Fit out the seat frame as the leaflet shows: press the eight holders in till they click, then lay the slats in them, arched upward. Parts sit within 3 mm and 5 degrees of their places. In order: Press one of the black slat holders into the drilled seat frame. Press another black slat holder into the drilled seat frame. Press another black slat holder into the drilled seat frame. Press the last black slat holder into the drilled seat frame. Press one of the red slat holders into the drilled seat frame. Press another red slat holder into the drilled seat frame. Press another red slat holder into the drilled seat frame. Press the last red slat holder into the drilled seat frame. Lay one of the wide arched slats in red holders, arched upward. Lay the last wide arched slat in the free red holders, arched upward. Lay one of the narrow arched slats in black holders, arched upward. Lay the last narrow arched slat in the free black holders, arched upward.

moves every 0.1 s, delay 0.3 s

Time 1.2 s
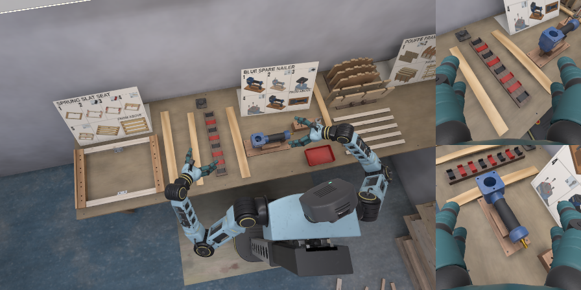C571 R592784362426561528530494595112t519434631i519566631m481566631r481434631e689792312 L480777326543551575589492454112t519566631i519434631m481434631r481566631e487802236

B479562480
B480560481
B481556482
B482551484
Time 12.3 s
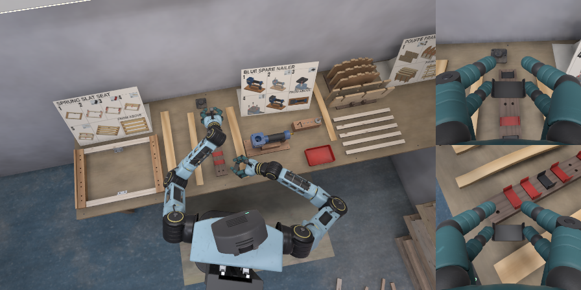C571 R525821330425561526532500595029t519478631i519522631m481527632r481472632e628789272 L492790391487558581599500516028t519523631i519478631m481473632r481528632e450801303

Rr500538483 Lm500537483r500462483 B499502501
Rm500462482r500538482 Lr500461483 B498510505
Rr500539482 Lm500538482r500460482 B496520511
Rm500461482 Lr500459481 B493531517
Rr500540481 Lm500539482 B490540522
Rm500460481 Lr500458480 B488548526
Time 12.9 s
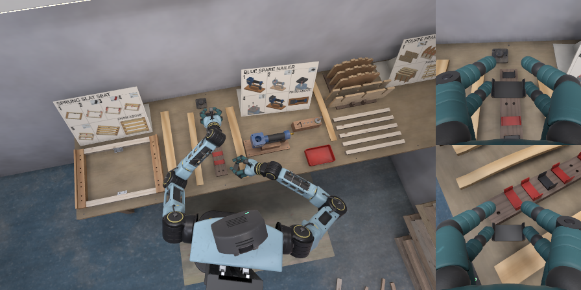C571 R523821330425561525532500595029t519478631i519522631m481527632r481473632e626789272 L490790390487558580599500516028t519523631i519478631m481473632r481528632e448801303

Rr500541481 Lm500540481 B487555530
Rm500459480r500541480 B485560532
Rr500542480 Lm500541480 B484562534
Rm500458480 B484563535
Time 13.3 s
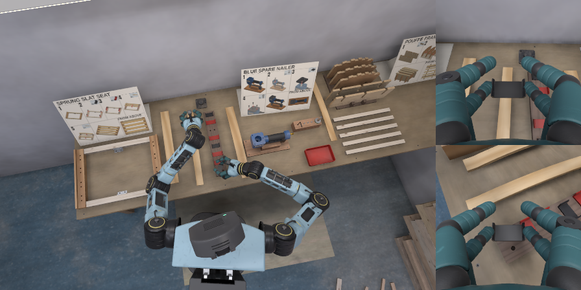C571 R499821328423561520525500597029t519478631i519522631m481527632r481473632e606789277 L462790386482558579597500523028t519523631i519478631m481473632r481528632e426801296

B484563535
L500501499 B485561533
B486557531
B487551528
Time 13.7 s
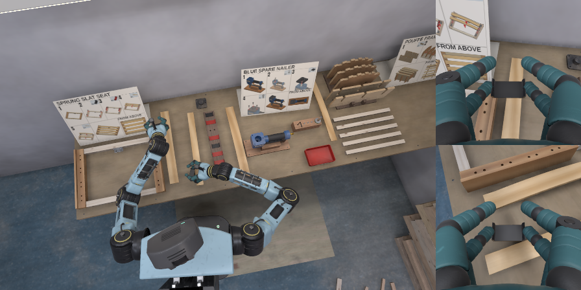C571 R461821321422561512515500599029t519478631i519522631m481527632r481473632e573789281 L418790375474558577595500532028t519523631i519478631m481473632r481528632e393801282

B490543523
B493534518
B494524513
B496513508
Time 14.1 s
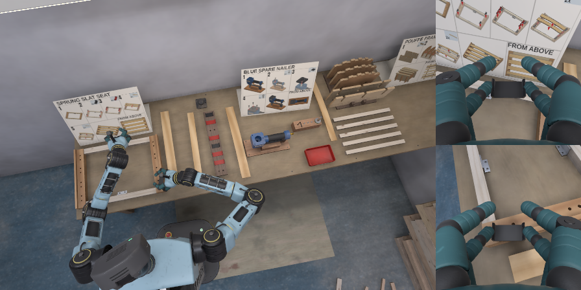C571 R422821310422563505506499600029t519478631i519522631m481527632r481473632e544788281 L373792360467558574591498541028t519523631i519478631m481473632r481528632e364800267

hold
hold
hold
hold
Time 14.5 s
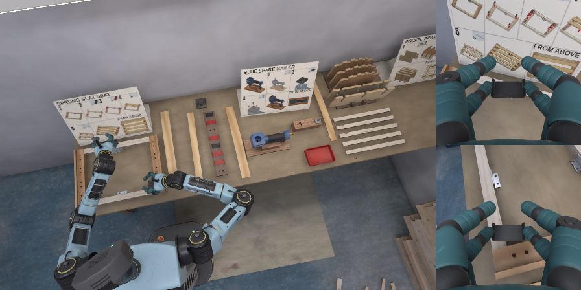C571 R412821305421561502502499600029t519478631i519522631m481527632r481473632e533787280 L362790353463558573589500545028t519523631i519478631m481473632r481528632e353799260

hold
hold
hold
hold
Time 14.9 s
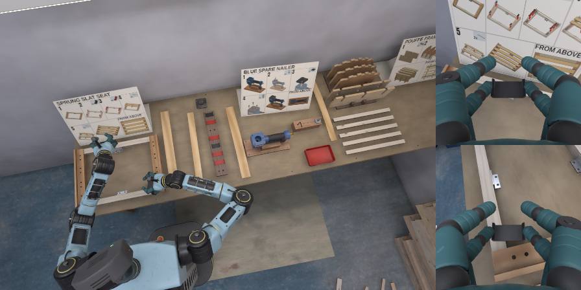C571 R412821306421561502502500600029t519478631i519522631m481527632r481473632e532787280 L362790353463558573589500545028t519523631i519478631m481473632r481528632e352799260

hold
hold
hold
R502501500 L498502494500505500500
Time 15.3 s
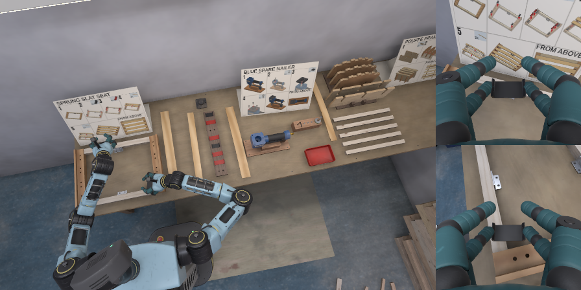C571 R411821305421561502502500600029t519478631i519522631m481527632r481473632e532787280 L361790353463558573589500545028t519523631i519478631m481473632r481528632e352799260

R503501501500499500500 L495506488500510500500
L490509481500515500500
R503502501500498500500 L488512477500519501500
R503502501500498500500 L487514475500522501500
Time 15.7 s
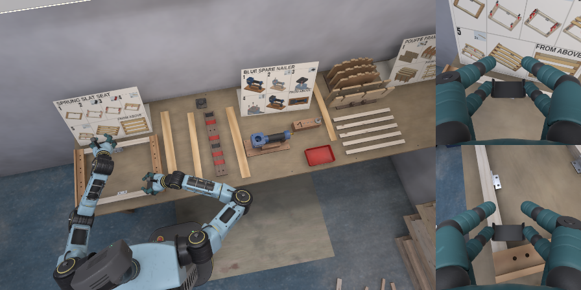C571 R411821305421561502502500600029t519478631i519522631m481527632r481473632e532787280 L361791353464558573590500544028t519523631i519478631m481473632r481528632e351800259

R503502502500497500500 L487514474500523501500
R504502502500497500500 L487514474500523500500e456499442
R504503502500497500500 L487514474499523500500e457493442
R503503502500497500500 L487515474499523500500e460488442
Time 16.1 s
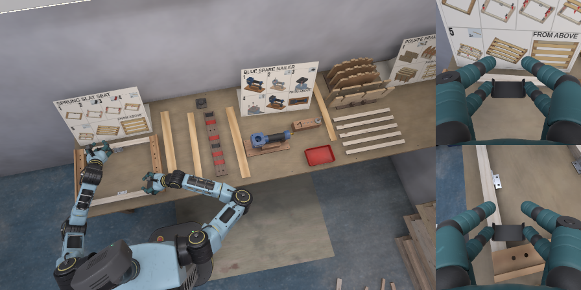C571 R411821306421561500500499600029t519478631i519522631m481527632r481473632e532787280 L357794345481557580597500523029t519523631i519478631m481473632r481528632e341804247

R503503502500496500500 L487515474499523500500
R503503502499496501500 L487515474500523500500
R504503503499496501500 L487514475500523500500
R504504503500496500500 L487514475500523500500
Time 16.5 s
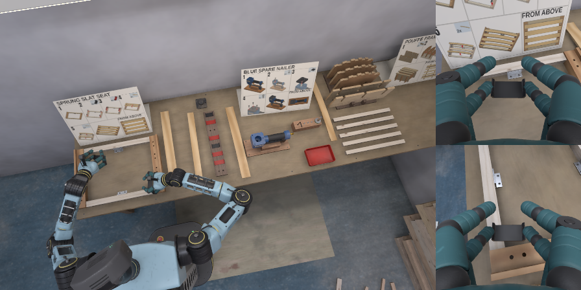C571 R412822306421562498497499600029t519478631i519522631m481527632r481473632e532787281 L352799336504558582600500495029t519523631i519478631m481473632r481528632e329804231

R504504503500496500500 L487514475500522500500
R503504502500496500500 L486514475500522500500
R503504502500496500500 L486514475499523500500
R504504502500496500500 L486514475499523501500
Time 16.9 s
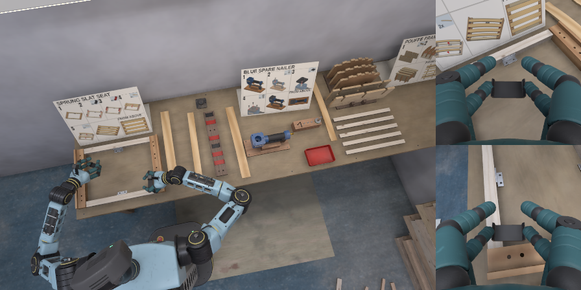C571 R412822307421561494492500600029t519478631i519522631m481527632r481473632e531787281 L347804326526558577594501467029t519523631i519478631m481473632r481528632e320798215

R504504502 L486515475500523501500
R503504503499497500500 L486516475500523500500
R503504502499497500500 L486516475500523500500
R503504502500497500500 L486516474499523500500
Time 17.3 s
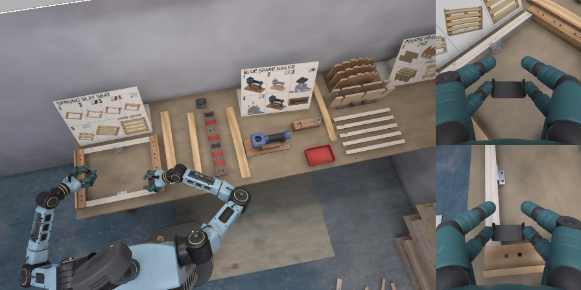C571 R412823308422561490487499599029t519478631i519522631m481527632r481473632e530788281 L342809317546558567582501443029t519523631i519478631m481473632r481528632e316793206

R503504502500497500500 L486516474499523500500
R503504501 L487517474499523500500
R503505501500498500500 L487517474499523500500
R503505501500498500500 L487518474499523501500
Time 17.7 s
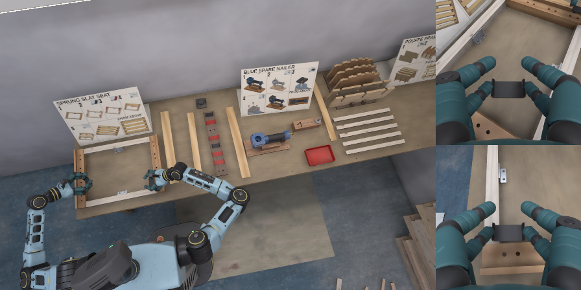C571 R413824308422561487483500599029t519478631i519522631m481527632r481473632e529788282 L337815307563558552563502422029t519523631i519478631m481473632r481528632e317793205

R503505501500498500500 L487519475499522501500
R502505501 L489519478499518501500
R502505500 L493517482499514500500
R502504500 L497512489
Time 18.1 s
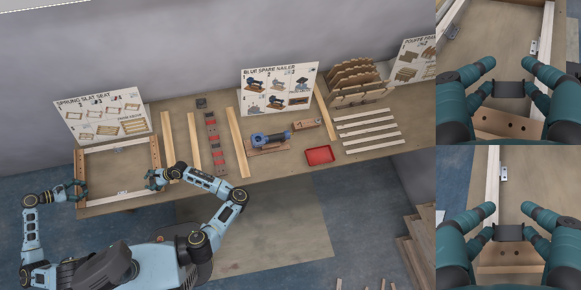C571 R413825309423561485481500598029t519478631i519522631m481527632r481473632e528789282 L332820298575558533539501408029t519523631i519478631m481473632r481528632e316793207

L500506494500504500500
hold
hold
hold
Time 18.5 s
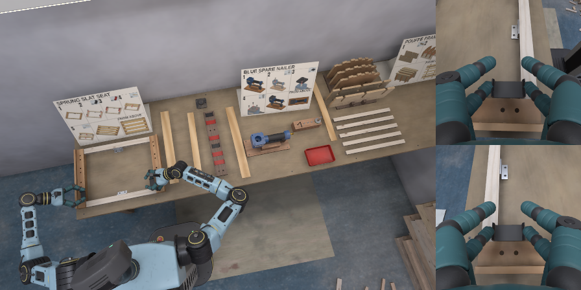C571 R413827309423562484480500598029t519478631i519522631m481527632r481473632e528790282 L329826292580557518521501402029t519523631i519478631m481473632r481528632e316793210

hold
hold
R503501500
R504501501 L503500499
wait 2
R503502500
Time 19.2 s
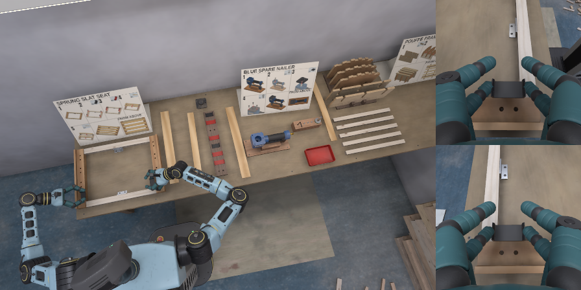C571 R413827309423562484480500598029t519478631i519522631m481527632r481473632e528790282 L328827291580557517520501402029t519523631i519478631m481473632r481528632e316793211

hold
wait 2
R510503501 L494503497500500499500
R517505503501499501500 L486507495500500498500
R520510503 L484511494500500497500
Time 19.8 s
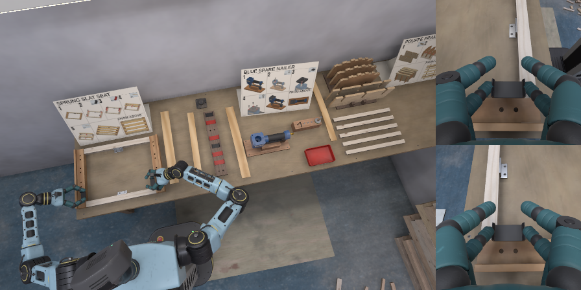C571 R414827309423562484480500598029t519478631i519522631m481527632r481473632e528789282 L329827291580557517520501402029t519523631i519478631m481473632r481528632e316793211

R517513502 L488513495
R511511501 L494511496500500499500
hold
hold
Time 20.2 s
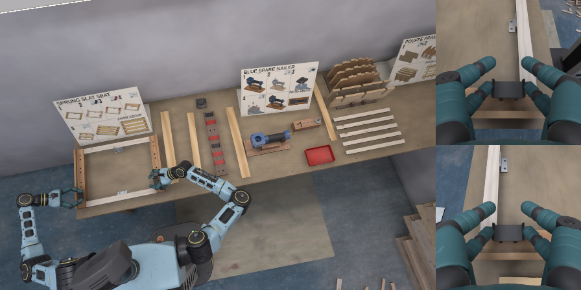C571 R418829310422561484479499598029t519478631i519522631m481527632r481473632e531789280 L324829290582555517520500402029t519523631i519478631m481473632r481528632e316793212

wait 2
R502502500500501501500 L502500499
R502503500 L501501499
R502504500 L501502499
R502504500 L502503499
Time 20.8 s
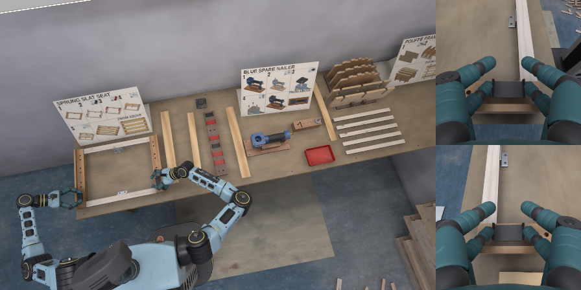C571 R420830310422561484479499598029t519478631i519522631m481527632r481473632e532789279 L322832290582554517520500402029t519523631i519478631m481473632r481528632e317794213

R502505499 L502504498
R502506499 L502505498
R502507500 L503506498
R502509500 L503507499
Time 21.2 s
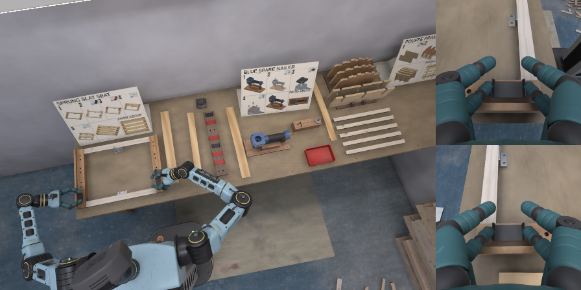C571 R420831311422561485480499598029t519478631i519522631m481527632r481473632e532790278 L322832290582554517520500402029t519523631i519478631m481473632r481528632e317794214

R502510500 L502509499
R502511500 L502510499
R502510500
hold
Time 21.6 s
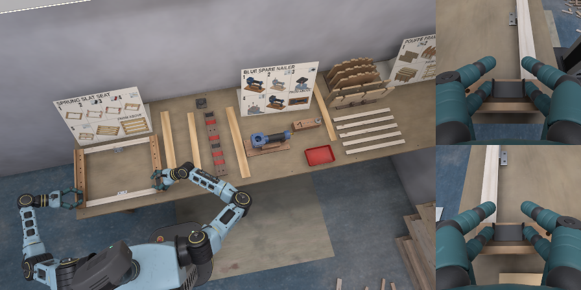C571 R420832310422560485480498598029t519478631i519522631m481527632r481473632e531790278 L322833290582554517520501402029t519523631i519478631m481473632r481528632e317794214

R501507500 Lm500541480
hold
hold
R502504500t500497500i500503500m500461482r500539482 L502502499t500503500i500496500m500539482r500461482
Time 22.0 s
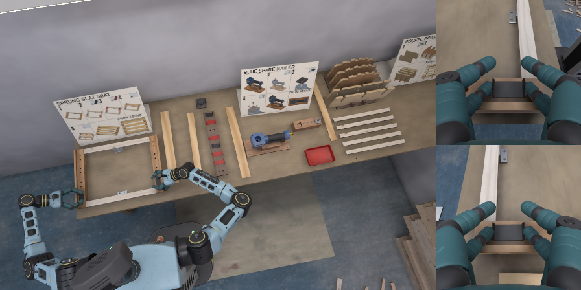C571 R420834310422560485480498598029t519478631i519522631m481527632r481473632e531791278 L322835290582554517520501402029t519523631i519478631m481473632r481528632e318795215

R502502500t500485500i500515500m500471487r500529487 L502500499t500515500i500484500m500528488r500471488
R502501500t500479500i500521500m500479491r500521491 Lt500520500i500479500m500521492r500478492
Ri500517500m500481493r500518493 L502500499m500518493r500481493
Rt500492500m500484494r500516494 Lm500515494r500483494
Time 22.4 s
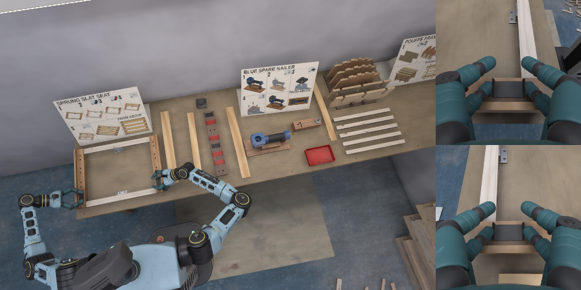C571 R420834310422560485480498598030t519477631i519523631m481527632r481473632e531791278 L322835290582554517520501402030t519523631i519477631m481473632r481528632e318795215

Rm500487496r500514496 Lm500512495r500485495
Rm500490496r500511497 Li500499500m500509496r500488496
Rm500492497r500508497 Lm500507498r500491497
Rm500495498r500505498 Lm500504499r500494498
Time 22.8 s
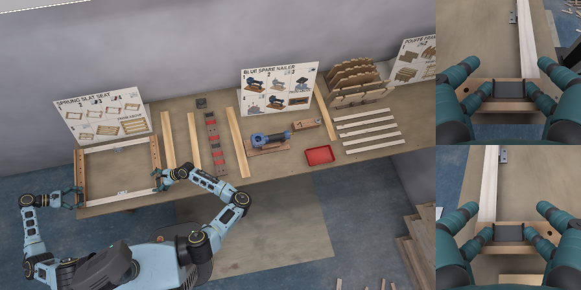C571 R420834310422561485480499598069t519457631i519542631m481528631r481472631e531791278 L322835290582554517520500402068t519542631i519458631m481473631r481529631e317795214

Rm500497499r500502499 Lm500501500r500496499
Rm500500499r500499500 Lm500498500r500499499
Rm500502500r500497500 Lm500496500r500501500
Rm500505501r500495501 Lm500493500r500503500
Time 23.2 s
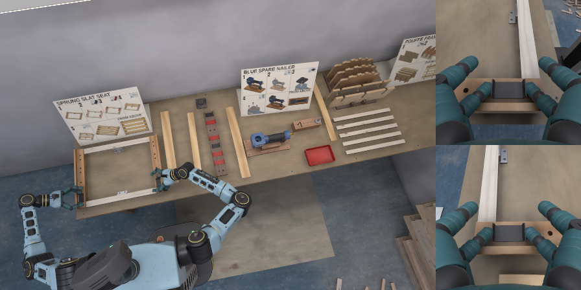C571 R420834310422560485480499598070t519457631i519543631m481529630r481471630e531791278 L322835290582554517520500402070t519543631i519457631m481471630r481530630e318795214

Rm500507501r500492501 Lm500490501r500505501
R502502500m500510501r500489501 Lm500489501r500507501
Rm500509501 Lr500510501
Rm500507500r500494500 Lm500495500r500509500
R502501500t500503500i500497500m500498500r500503500 L502499498t500496500i500504500m500504500r500499500
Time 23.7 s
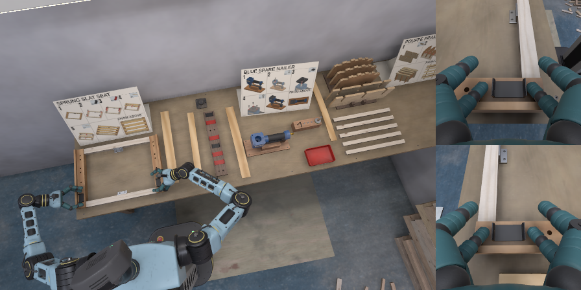C571 R420834310422561485480499598070t519457631i519543631m481535631r481465631e531791278 L322835290582554517520500402070t519543631i519457631m481463631r481533630e317795214

R502495500t500505500i500496500 L502491498t500495500i500505500r500497500
R502488500i500496500 L503481498500499500500t500495500i500505500
R502482500500502500500t500500499i500500499m500499500r500501500 L509476505500495501500t500498500m500503500r500496500
R503479499500504500500t500505499i500491499m500491499r500509499 L518477513500489502500t500492499i500513499m500513499r500486499
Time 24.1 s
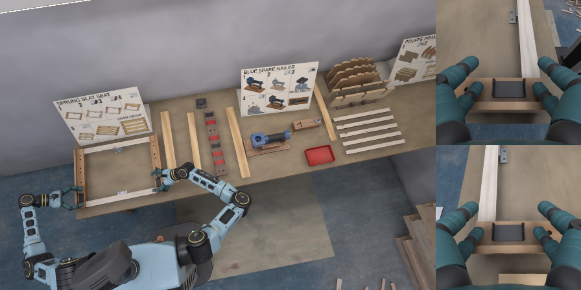C571 R420834310422561485480499598068t519458631i519542631m481540631r481460631e531791278 L322834290582554517520500402067t519541631i519458631m481460631r481540631e317794214

R503481499500508500500t500502500i500498500m500499500r500501500 L526482522500483503500t500499500i500502500m500501500r500499500
R504487499499512500500i500498500e499492507 L530488526499480503500i500499500m500498500r500503500
R503493499499515500500 L532492528499478503500
R503496499499516501500 L533495529499477503500
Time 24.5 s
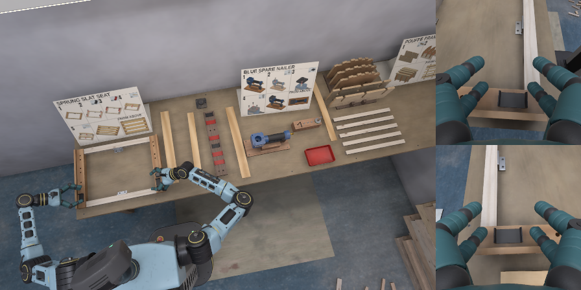C571 R420827310422561488483498599058t519463631i519537631m481535631r481465631e533788278 L325827293580556524528501404052t519535631i519467631m481468631r481531631e316793211

R503497500500516501500 L534496529499477503500
R503498499500516501500 L534497529498477502500
R503499499500516500500 L534498529498477502500
R502499499500516500500 L534498529498477502500
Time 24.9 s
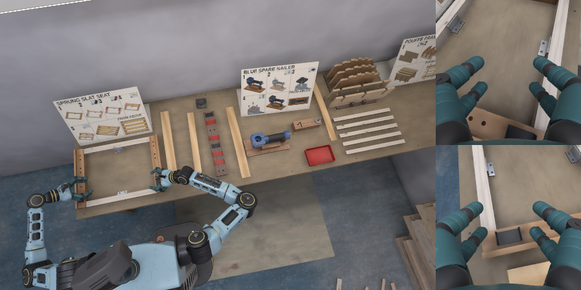C571 R420824311421561502502499600058t519463631i519537631m481537631r481464631e537785277 L336824304568560542552501415057t519537631i519463631m481464631r481536631e318795207

R502500500500517501500 L535498530498477503500
R502500500500517501500 L535499530498478502500
R502501500500517501500 L536499530498478502500
R502501501500517500500 L536499529498478502500
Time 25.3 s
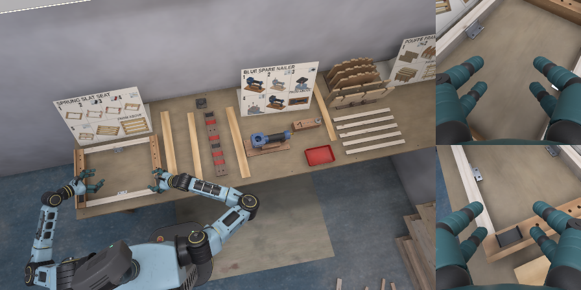C571 R420823311423561518522499598058t519463631i519537631m481537631r481463631e539784275 L347823314552563557574500432058t519537631i519463631m481463631r481537631e319796208

R501501501500517500500 L535499529497477502500
R501501501500517500500 L535500529497477501500
R501501501500517501500 L535500529497477501500
R501502501500517501500 L535501529497477501500
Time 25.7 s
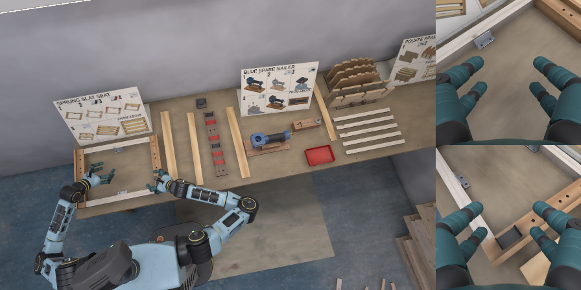C571 R420822311428561534542499591058t519463631i519537631m481537631r481463631e538788272 L358823325534566567589500455058t519537631i519463631m481463631r481537631e323801217

R501502501500517501500e467530503 L535501529497477501500
R501502501500517500500 L535501529497477501500
R501502501500517500500 L535501529497477501500
R501502501500517500500 L535501529496477500500
